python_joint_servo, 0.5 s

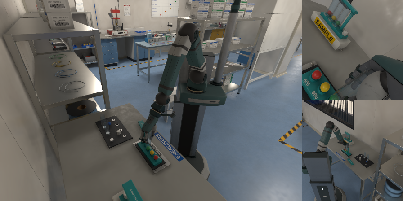R joints 37 28 128 -15 0, 465 -286 962, 4 -3 -100, 80 -60 5, 25, tips 15 26 124, 24 65 126, 7 66 125. Torso joints 709. Base. Camera 1084 -212 1587, -85 -9 -52, -11 99 1
arm.servo_j([0.647, 0.494, 2.227, -0.270, 0.000])
arm.gripper.move(0.025)
arm.move_thumb(0.015, 0.026, 0.124)
arm.move_index(0.024, 0.065, 0.126)
arm.move_middle(0.007, 0.066, 0.125)
torso.move(0.709)
base.move(0.000, 0.000, 0.000)

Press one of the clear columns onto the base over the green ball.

arm.servo_j([0.645, 0.555, 2.218, -0.323, 0.002])
arm.gripper.move(0.010)
arm.move_thumb(0.017, 0.037, 0.122)
arm.move_index(0.023, 0.059, 0.124)
arm.move_middle(0.006, 0.061, 0.124)
